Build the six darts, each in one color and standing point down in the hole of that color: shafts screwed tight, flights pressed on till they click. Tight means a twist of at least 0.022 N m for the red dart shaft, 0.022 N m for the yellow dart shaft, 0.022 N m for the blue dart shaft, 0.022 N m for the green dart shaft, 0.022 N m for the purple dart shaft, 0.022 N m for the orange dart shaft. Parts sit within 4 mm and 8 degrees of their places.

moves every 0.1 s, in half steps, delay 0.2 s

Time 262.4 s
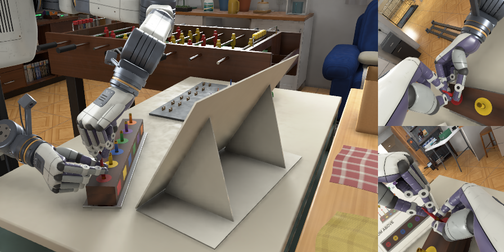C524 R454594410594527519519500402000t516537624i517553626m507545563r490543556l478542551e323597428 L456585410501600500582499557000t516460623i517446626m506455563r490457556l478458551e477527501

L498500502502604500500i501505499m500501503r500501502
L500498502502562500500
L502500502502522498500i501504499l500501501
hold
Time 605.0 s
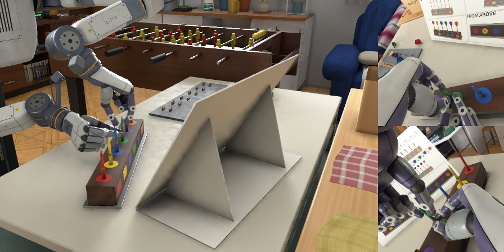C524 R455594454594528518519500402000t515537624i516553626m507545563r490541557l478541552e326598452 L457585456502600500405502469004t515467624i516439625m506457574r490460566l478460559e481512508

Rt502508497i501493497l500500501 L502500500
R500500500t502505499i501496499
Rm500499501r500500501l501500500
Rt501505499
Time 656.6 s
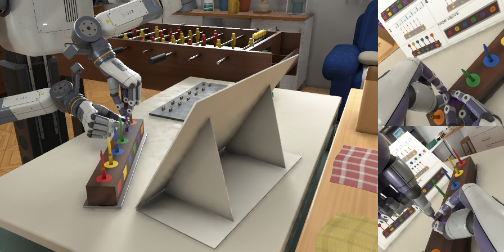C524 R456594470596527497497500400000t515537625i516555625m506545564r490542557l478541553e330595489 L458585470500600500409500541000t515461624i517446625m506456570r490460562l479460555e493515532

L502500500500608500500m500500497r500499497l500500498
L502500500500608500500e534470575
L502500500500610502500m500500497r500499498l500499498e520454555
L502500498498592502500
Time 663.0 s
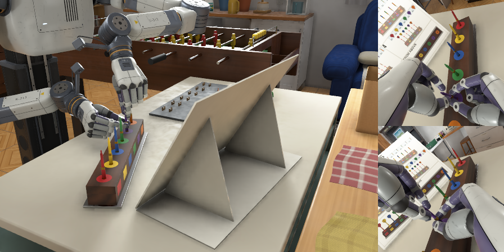C524 R456594470596528497497500400000t514537625i516556625m506545564r490542557l478541553e330594490 L458585470499600499454500589004t515466625i516440625m507456574r490460566l479461560e503534555

Rt501508498i501493498 L496502501502392500500e450474408
L498500500504392499500e453444410
L500500500504392499500e452432418
L500498502504416499500e464440442
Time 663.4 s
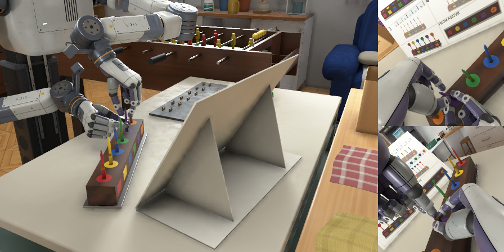C524 R456594470596528497496500400000t515537625i516556626m506545564r490542557l478541553e330594490 L458585470499600498402500522004t515466625i516440625m507456574r490460566l479461560e493537537

L500498502502456500500
L500498502502486500500
hold
hold
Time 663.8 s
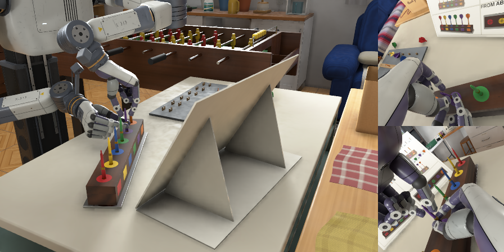C524 R456594470596527497496501400000t515537625i516556626m506545564r490542557l478541553e330594490 L458585470500600499403500475004t515466625i516440625m507456574r490460566l479461560e486526525

Lt500494500i501505500
hold
Li501505500
Lt499499500i500505500
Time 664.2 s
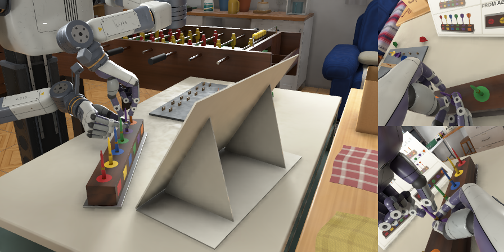C524 R456594470596527497497501400000t515537625i516556626m506545564r490542557l478541553e330594490 L458585470500600499403500474000t515464625i516442626m507456574r490460566l479461560e486526525

Lt500497499i500502499
Lt501493497i501506497m500500499r500500498l500500499
L500502500500522500500t501488496i501509496m500500497r500500497l500500497e509476504
L502502500500564500500i502510496l501500497e529440521
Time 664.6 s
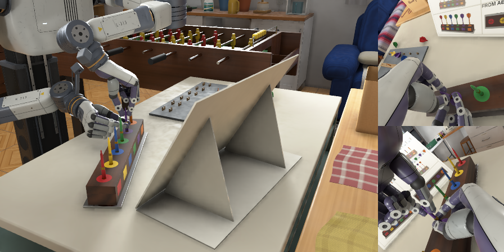C524 R456594470596527497497500400000t515537625i516556626m506545564r490542557l478541553e330594490 L458585470500600500403500474000t515462625i516445626m507456574r490460566l479461560e486526525

L502498500500594500500m500500497r500500497
L502500502500606500500m500500497r500500497l501499497
L502500500500608500500i501509497m500500497
L502500500500608500500m500500497r500500497
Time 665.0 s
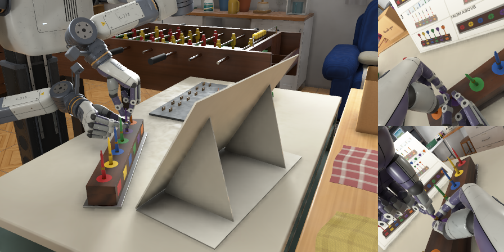C524 R456594470596527497497501400000t515537625i516556626m506545564r490542557l478541553e330594490 L458585470500600500402500521000t515461624i517445625m507456570r490460563l479461557e491518529

L500500500500606500500m500500497r500499497l500500498e547472578
L500500500500608500500
L500500500500608502500m500500497r500499497l500500498e534468575
L502500500500610502500
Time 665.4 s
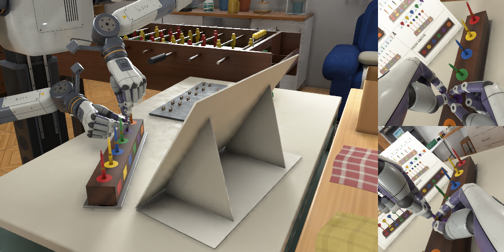C524 R456594470596527497497500400000t515537625i516556626m506545564r490542557l478541553e330594490 L458585470501600500444500583000t515461624i516445625m507456567r490460559l479460554e501511543

L502500498498594502500e509448535
L502500498498570502500m500499498r500499499l500499499
L502500498498552502500
L500500498498546502500
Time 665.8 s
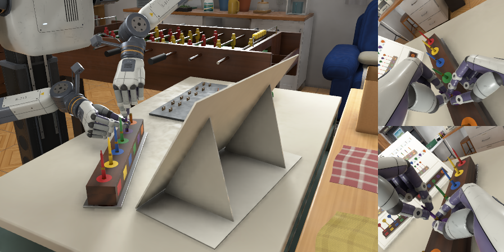C524 R456594470596528497497500400000t515537625i516556626m506545564r490542557l478541553e330595490 L458585470501600500512500599000t515461624i516445625m507456564r490459557l479460552e505503554

L502500498500542500500r499499499l500499499
L502500498500544498500e504520501
L502500498500548500500e523580522
L502500500500550502500e524604526
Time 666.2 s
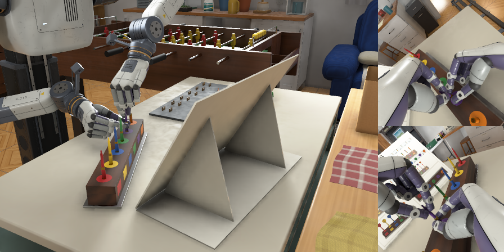C524 R456594470596527497497500400000t515537625i516556626m506545564r490542557l478541553e330594490 L458585469501600500543500590000t515461624i516445625m507455563r490458556l478458551e503494553

Re500502500 L500500500498552502500e514602518
L498500498500564500500e500608500
L498500500500584498500
L500502500500600500500
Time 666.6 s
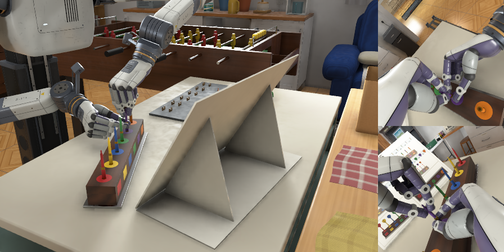C524 R456594470596528497496500400000t515538625i516556626m506545564r490542557l478541553e330595490 L458585469500600500572500569000t515461624i516445625m507455563r490458556l478458551e507512557

L500500498500608500500
L498500498500610500500
L498500500502610498500e446498409
L498500500502608498500
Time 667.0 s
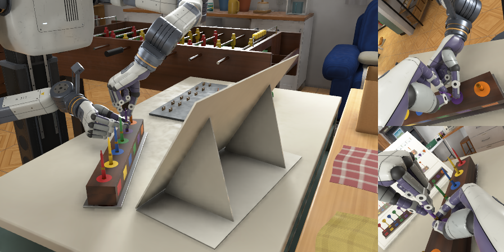C524 R456594470596528497496500400000t515538625i516556626m506545564r490542557l478541553e330594490 L458585469500600499600500505000t515461624i516445625m507455563r490458556l478458551e502526548

L498500500502608498500
L498500500502608498500e438482425
L500500500501608496500
L502498500499610496500
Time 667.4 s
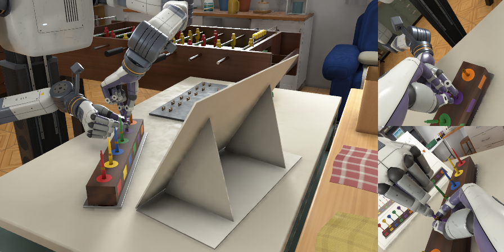C524 R456594470596528497496501400000t515538625i516556626m506545564r490542557l478541553e330595490 L457585470499600499576501435000t515461624i516445625m507455563r490458556l478458551e491526530

L502500500499610496500e459476461
L502500500501590496500
L502498500501550496500
hold
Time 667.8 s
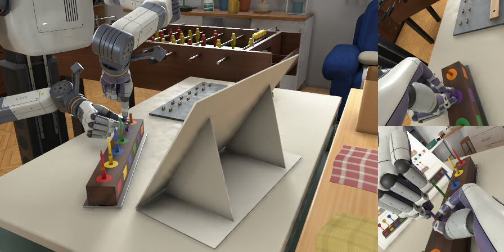C524 R456594470596527497497501400000t515537625i516556626m506545564r490542557l478541553e330594490 L458585470499600499510499400000t515461624i516445625m507455563r490458556l478458551e481522520

hold
hold
hold
hold
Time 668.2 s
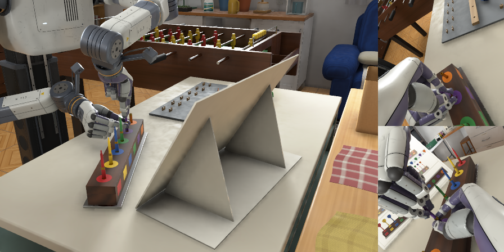C524 R456594470596528497497500400000t515537625i516556626m506545564r490542557l478541553e330594490 L458585470500600500497500400000t515461624i516445625m507455563r490458556l478458551e479520518

hold
hold
Lt500495498i501505498
Lt500499500i500501500
Lt500502500i500498500
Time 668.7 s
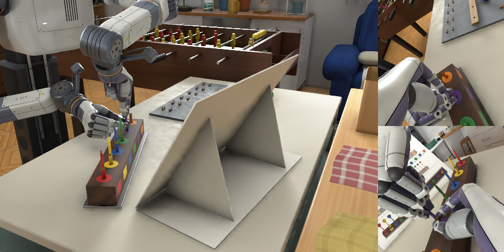C524 R456594470596527497497500400000t515537625i516556626m506545564r490542557l478541553e330594490 L458585470500600500497500400000t515461624i516445625m507455563r490458556l478458551e479520518

Rt499507498i501492497 Lt500504500i499496500
Lt500504500i499496500
hold
Lt500502500i500498500m500500503r500502503l500501501
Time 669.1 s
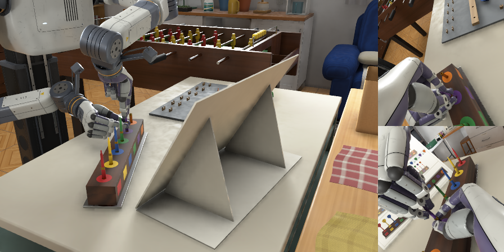C524 R456594470596527497497500400000t515537625i516556626m506545564r490542557l478541553e330594490 L458585470500600500497500400000t515463625i516443625m507455563r490458556l478458551e479520518

L500500500m500502507r500502506l501502505
Lm500501505r500500505l500502504
Lm500502505r500500503l501502506
L500500500500480500500m499501504r500500502
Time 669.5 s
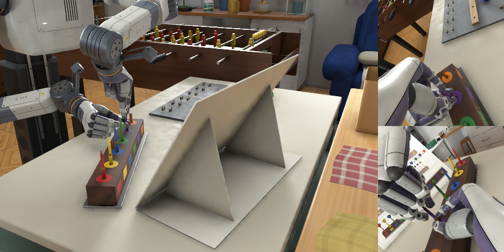C524 R456594470596527497497501400000t515537625i516555625m506545564r490542557l478541553e330594490 L458585470500600500497500400004t515466625i516440625m507456566r490460559l478459552e479520518

L500500498500440500500r500500502l501500504
L500500498500408500500r500500502l501500502
L502502500500396502500m500499502r500500502
L502500500500394502500r500500502l500500501e550522553
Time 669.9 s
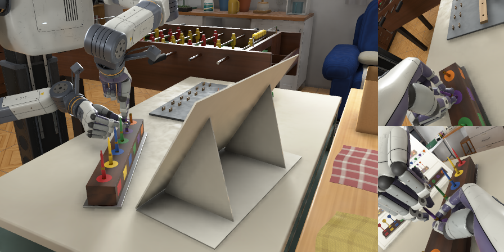C524 R456594470596527497497501400000t515537625i516555625m506545564r490542557l478541553e330594490 L457585469500600499515499401003t515466624i516440625m506458572r490459563l479461558e480522519

L502500500500392500500
L500500500498392500500m500499501r500500502e562512575
L500500500498392500500
L502500500498392502500
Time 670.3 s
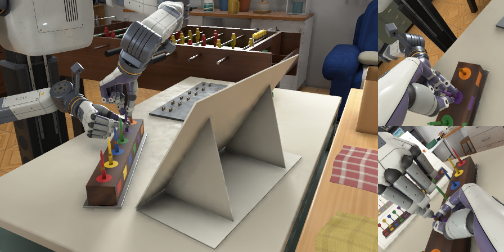C524 R456594470596527497497501400000t515537625i516555625m506545564r490542557l478541553e330595490 L458585469501600500579500439003t515466624i516440625m506457573r490459565l478461560e489527529

Rt501508497 L502500500498392502500e554500595
L500500502498394500500
L500500502498394500500
L500500500498402500500e529462561
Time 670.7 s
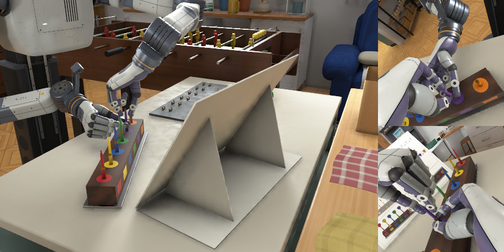C524 R456594470596527497497501400000t515537625i516555625m506545564r490542557l478541553e330595490 L458585469500600500599500511004t515466624i516440625m506456574r490459566l478461560e501528546

L500498500498412500500e521444541
L498498500498422500500
L498500502498428500500e509480523
L498500502498428500500e503510514
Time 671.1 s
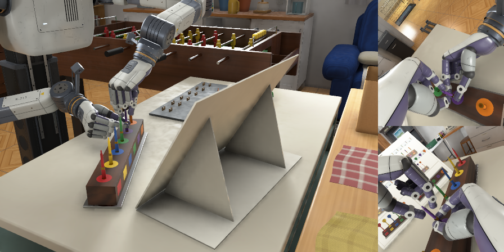C524 R456594470596528497497500400000t515537624i516555625m506545564r490542557l478541553e330594490 L458585469501600501569499572004t515466624i516440625m506456574r490459566l478461560e507521558

L500502502500426500500
L500500500500420500500
L500500498500410500500
L500500498498398500500
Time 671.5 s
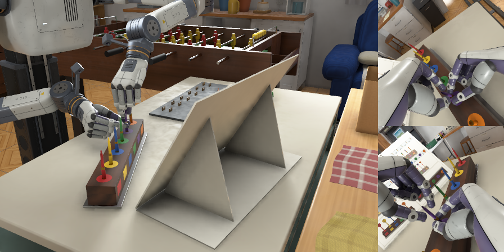C524 R456594470596528497497500400000t515537624i516555625m506545564r490542557l478541553e330594490 L458585470500600500524500597004t515466624i516440625m506456574r490459566l478461560e508520561

L500500498498394500500e471538437
L500500500500390498500
L500500500502392498500
L498500500502392500500e443532414
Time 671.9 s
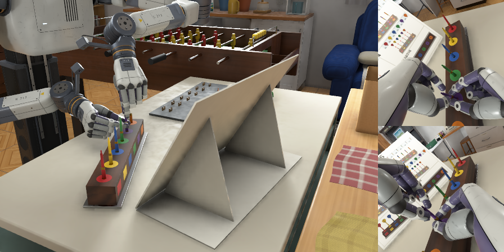C524 R456594470596528497497500400000t515537624i516555625m506545564r490542557l478541553e330594490 L458585470499600499457500590004t515466624i516440625m506456574r490459566l478461560e504528554

L496502503502392500500e444492409
L498500502504392499500e446452409
L498500500504390499500e446442415
L498498500504406499500e455464440
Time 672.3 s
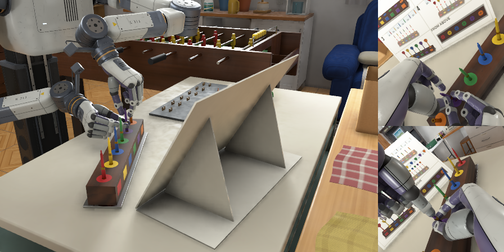C524 R456594470596528497496500400000t515537624i516555625m506545564r490542557l478541553e330594490 L458585470499600498407500536004t515466624i516440625m506456574r490459566l478461560e495533537

L498498500502446500500
L500498500502482500500
L502500502
hold
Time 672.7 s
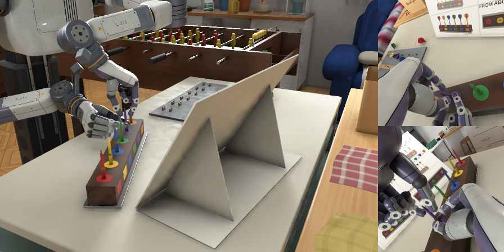C524 R456594470596527497497501400000t515537624i516555625m506545564r490542557l478541553e330595490 L458585470500600499403500475004t515466624i516440625m506456574r490459566l478461560e486525525

hold
hold
hold
L498502500
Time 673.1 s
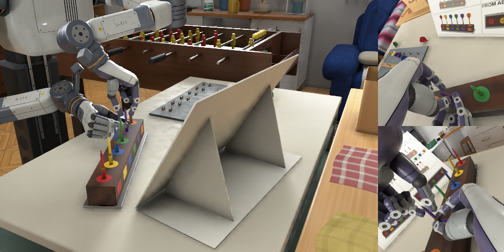C524 R456594470596527497497501400000t515537624i516555625m506545564r490542557l478541553e330595490 L458585470500600500404500474004t515466624i516440625m506456574r490459566l478461560e486526525

hold
hold
hold
L502500502
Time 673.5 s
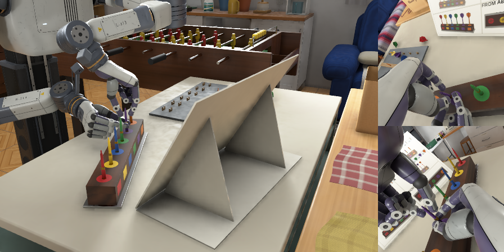C524 R456594470596527497497500400000t515537624i516555625m506545564r490542557l478541553e330595490 L458585470500600500403500474004t515466624i516440625m506456574r490459566l478461560e486526525

hold
L500500502
hold
hold
hold
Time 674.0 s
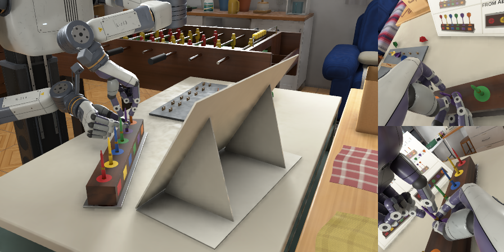C524 R456594470596528497497500400000t515537624i516555625m506545564r490542557l478541553e330595490 L458585470500600500403500474004t515466624i516440625m506456574r490459566l478461560e486526525

Lt500495500i500505500
hold
Lt500495500i500505500
Lt500495500i501505500
Lt500500499i501505500
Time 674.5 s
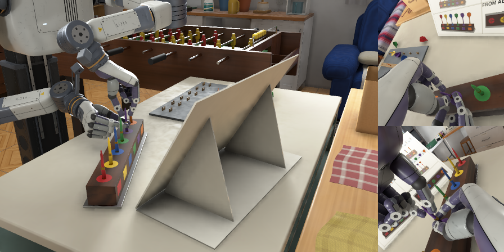C524 R456594470596527497497500400000t515537624i516555625m506545564r490542557l478541553e330595490 L458585470500600500403500474000t515464625i516443626m506456574r490459566l478461560e486526525

Lt500496498i500504498r500500499
Lt501492497i501508497m500500498r500500497l501500498
Lt501487496i501509496m500500497
Lt501488497m500500497r500500497l501500497
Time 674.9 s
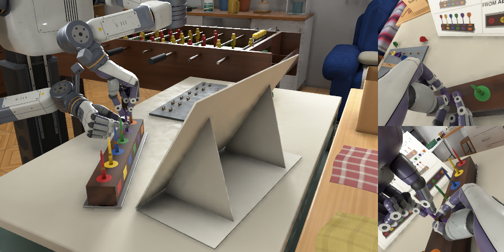C524 R456594470596527497497500400000t515537624i516555625m506545564r490542557l478541553e330595490 L458585470500600500403500474000t515463625i516446626m506456574r490459566l478461560e486526525

Lm500500497r500500497l501500497
L500498500500522500500t501490497i502510496m500500497e509480506
L502500500500564500500m500500497r500500497l501500498e527454521
L502500500500596500500m500500497r500500497l500500498
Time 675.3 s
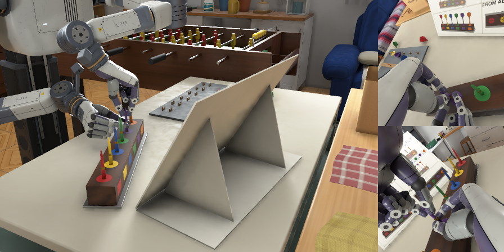C524 R456594470596528497497500400000t515537624i516555625m506545564r490542557l478541553e330595490 L458585470500600500403500474000t515461624i516445626m506456571r490460563l479461557e486526525

L502500502500608500500
L502500502500608500500m500500497r500499497l500500498e553458567
L502500500500608500500
L500498498500610500500m500500497r500499498l500499498e550466582
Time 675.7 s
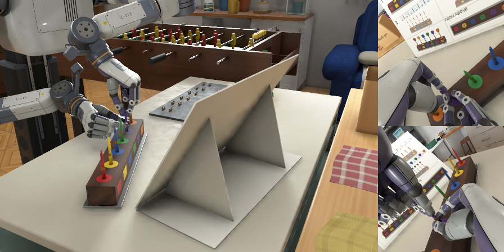C524 R456594470596527497497500400000t515537624i516555625m506545564r490542557l478541553e330595490 L458585470500600500405500531000t515461624i517446625m506456567r490460559l479461554e494517532

L500500500500608500500e543466581
L502500500498606502500
L502500500500608502500t502490497m500499498r500499499l500499499e522456559
L502500500498596502500
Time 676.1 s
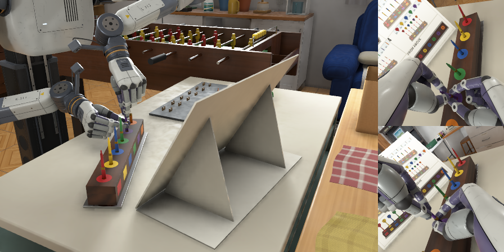C524 R456594470596528497497501400000t515537624i516555625m506545564r490542557l478541553e330594490 L458585470501600501453500588000t515461624i517446625m506456564r490459557l478460552e503509547

L500498498498570502500
L500498498498550502500e489454494
L500500498500542502500
L502500498500540500500
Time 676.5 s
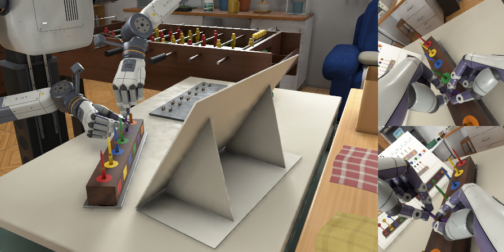C524 R456594470596527497497500400000t515537624i516555625m506545564r490542557l478541553e330594490 L458585470501600500517500599000t516461625i517445625m506455563r490458556l478459551e505500555

L502498498498542500500e502512500
L502500498498546500500e523572522
L502500500500550500500e526600527
L500500502500552500500e519606521
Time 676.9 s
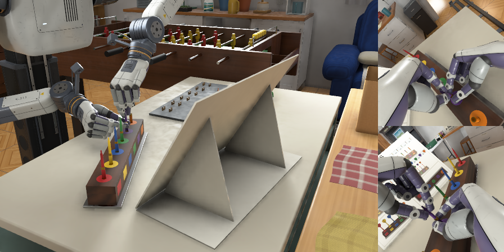C524 R456594470596527497497501400000t515537624i516555625m506545564r490542557l478541553e330594490 L458585470501600500545500589000t516461625i517445625m506455563r490458556l478459551e503495553

L498500500500556500500e506604509
L498500500500576500500e490596484
L498502500500596500500
L500500498500606500500
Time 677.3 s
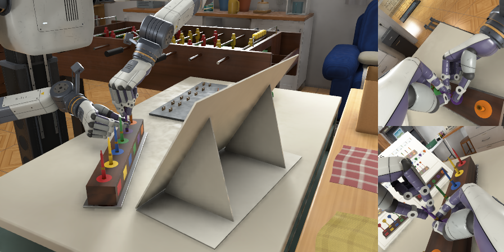C524 R456594470596527497497500400000t515537624i516555625m506545564r490542557l478541553e330594490 L458585470500600500574500567000t516461625i517445625m506455562r490458556l478459551e507515557

L498500498500610500500
L498498498500610498500e448500407
L498500500502610498500
L500500500502608498500e439482415
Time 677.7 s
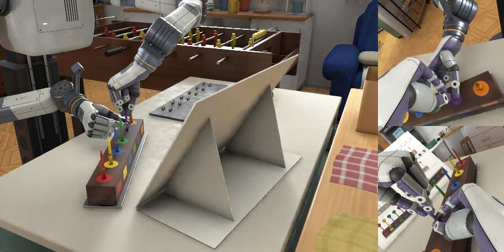C524 R456594470596528497496500400000t515537624i516555625m506545564r490542557l478541553e330594490 L458585470500600499599500512000t516461625i517445625m506455562r490458556l478459551e500527545

L500500500502610498500
L500498500499608496500
L500500500499608496500t499490496r499499499l500499500e448478447
L502500502499608496500
